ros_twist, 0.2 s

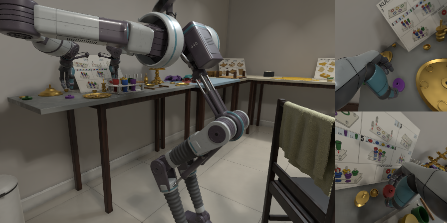R 746 -75 899, 2 -1 -100, 73 -68 2, 45, tips 21 24 153, 34 90 154, 9 89 154. L 697 305 894, 2 0 -100, -99 12 -2, 60, tips 21 -17 153, 34 -98 155, 9 -98 155. Base. Camera -550 932 1047, 60 -77 -24, -79 -61 0

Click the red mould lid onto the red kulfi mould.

right_twist: {linear: {x: -0.080, y: 0.104, z: 0.143}, angular: {x: 0.01, y: 0.03, z: 0.54}}
right_gripper: {position: 0.031}
right_thumb: {thumb_x: 0.000, thumb_y: 0.000, thumb_z: 0.000}
right_index: {index_x: 0.000, index_y: 0.000, index_z: 0.000}
right_middle: {middle_x: 0.000, middle_y: 0.000, middle_z: 0.000}
left_twist: {linear: {x: 0.000, y: 0.000, z: 0.000}, angular: {x: 0.00, y: 0.00, z: 0.00}}
left_gripper: {position: 0.060}
left_thumb: {thumb_x: 0.000, thumb_y: 0.000, thumb_z: 0.000}
left_index: {index_x: 0.000, index_y: 0.000, index_z: 0.000}
left_middle: {middle_x: 0.000, middle_y: 0.000, middle_z: 0.000}
cmd_vel: {linear: {x: 0.000, y: 0.000}, angular: {z: 0.00}}
